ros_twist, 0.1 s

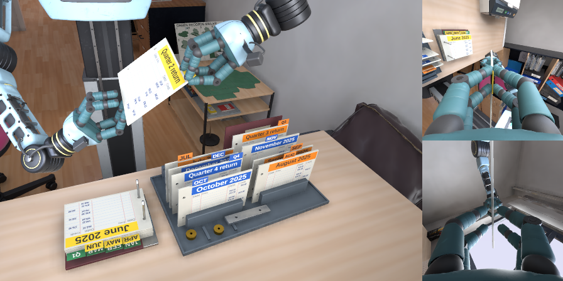R 494 41 1091, 0 82 58, 11 -58 81, 15, tips 19 -16 131, 19 16 131, -19 17 131, -19 -16 131. L 558 186 1188, -1 -83 -56, 12 -56 82, 0, tips 19 6 130, 19 -6 130, -19 -6 130, -19 5 130. Base. Camera 1111 73 1438, -77 23 -59, 25 97 6

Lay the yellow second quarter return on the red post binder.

right_twist: {linear: {x: -0.007, y: 0.023, z: 0.017}, angular: {x: 0.00, y: 0.00, z: 0.00}}
right_gripper: {position: 0.006}
right_thumb: {thumb_x: 0.000, thumb_y: 0.000, thumb_z: 0.000}
right_index: {index_x: 0.000, index_y: 0.000, index_z: 0.000}
right_middle: {middle_x: 0.000, middle_y: 0.000, middle_z: 0.000}
right_ring: {ring_x: 0.000, ring_y: 0.000, ring_z: 0.000}
left_twist: {linear: {x: 0.000, y: 0.000, z: 0.000}, angular: {x: 0.00, y: 0.00, z: 0.00}}
left_gripper: {position: 0.000}
left_thumb: {thumb_x: 0.000, thumb_y: 0.000, thumb_z: 0.000}
left_index: {index_x: 0.000, index_y: 0.000, index_z: 0.000}
left_middle: {middle_x: 0.000, middle_y: 0.000, middle_z: 0.000}
left_ring: {ring_x: 0.000, ring_y: 0.000, ring_z: 0.000}
cmd_vel: {linear: {x: 0.000, y: 0.000}, angular: {z: 0.00}}
